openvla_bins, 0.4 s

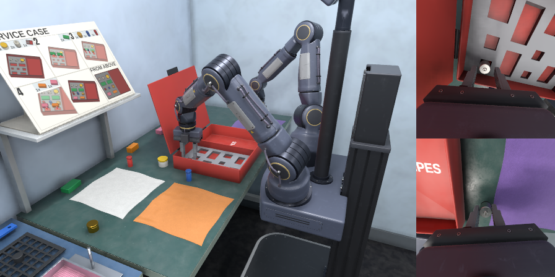R 243 -58 1542, 3 91 42, 27 -41 87, 27. L -79 70 1276, 3 91 42, 96 9 -26, 40. Base. Camera 657, -3 -91 -42

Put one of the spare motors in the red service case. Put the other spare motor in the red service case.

110 98 99 128 128 128 57 122 99 103 145 133 123 93 128 128 128
